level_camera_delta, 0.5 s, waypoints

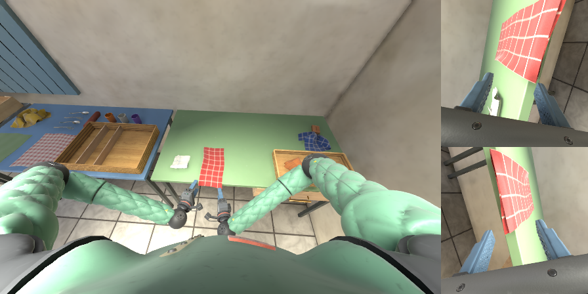R -4 843 305, -16 26 95, 2 -96 26, 61. L -142 822 342, 28 33 90, -2 94 -34, 61. Base. Head 0 52. Camera 1668, 0 79 61, 100 0 0

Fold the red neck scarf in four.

R497521499516501499503 L503542471525498500503 B500500500 E501500
